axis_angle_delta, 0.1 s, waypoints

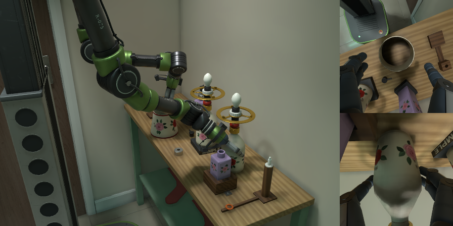R 587 -103 93, 66 17 -74, -25 97 0, 84, tips 0 -50 145, 12 51 146, -12 51 146. L 415 257 155, -25 7 -97, 30 96 0, 121, tips 0 69 146, 12 -68 147, -12 -68 147. Base. Camera 100 -1099 792, 21 87 -44, 97 -25 -3

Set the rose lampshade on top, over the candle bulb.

right position: 0.0 -0.1 0.0; rotation: 0.46 -0.73 0.51 1.0; gripper: 6.9; thumb: 0.0 2.8 -0.2; index: 0.0 -2.5 -0.1; middle: 0.0 -2.3 -0.1
left position: -1.5 0.3 -5.2; rotation: -0.30 0.08 -0.95 0.5; gripper: 12.0; thumb: 0.0 0.0 0.0; index: 0.0 0.0 0.0; middle: 0.0 0.0 0.0
base: 0.0 0.0 0.0
